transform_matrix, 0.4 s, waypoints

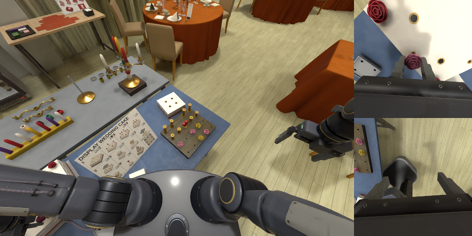R 198 -436 381, 0 0 -100, -57 -82 0, 110. L 10 601 108, 0 0 -100, 99 12 0, 34. Base. Head -1 56. Camera 41 -1 829, 56 -2 -83, -3 -100 0
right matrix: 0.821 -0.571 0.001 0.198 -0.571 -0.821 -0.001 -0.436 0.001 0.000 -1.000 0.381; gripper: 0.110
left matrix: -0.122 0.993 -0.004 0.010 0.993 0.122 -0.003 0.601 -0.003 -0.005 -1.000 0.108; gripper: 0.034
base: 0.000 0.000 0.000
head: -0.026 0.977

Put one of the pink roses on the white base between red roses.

right matrix: 0.821 -0.571 0.000 0.198 -0.571 -0.821 0.000 -0.436 0.000 0.000 -1.000 0.381
left matrix: -0.121 0.993 0.000 0.010 0.993 0.121 -0.001 0.601 -0.001 0.000 -1.000 0.088; gripper: 0.028
